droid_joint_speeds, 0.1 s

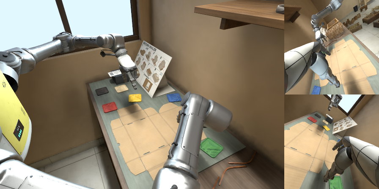R joints 60 52 -52 87 105 -62 -43, 699 -175 150, 2 11 -99, 18 98 11, 67, tips 9 -7 134, 16 106 135, 6 47 80, -11 43 72. L joints 61 67 -50 116 105 -57 -25, 590 166 235, 2 -11 -99, -17 98 -11, 69, tips 9 7 134, 16 -108 135, 6 -47 80, -11 -44 71. Torso joints 728. Base. Camera 362 -557 690, 31 76 -58, 91 -42 -6

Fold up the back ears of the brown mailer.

[-0.06, -0.02, -0.01, 0.00, -0.04, 0.04, -0.03, 0.49, 0.003, 0.035, -0.003, -0.005, -0.027, 0.002, 0.000, 0.000, 0.000, 0.000, 0.000, 0.000, -0.08, -0.17, -0.07, -0.24, -0.09, 0.03, -0.18, 0.47, 0.003, -0.035, -0.003, -0.005, 0.041, -0.006, 0.000, 0.000, 0.000, 0.000, 0.000, 0.000, 0.000, 0.000, 0.000, 0.00]
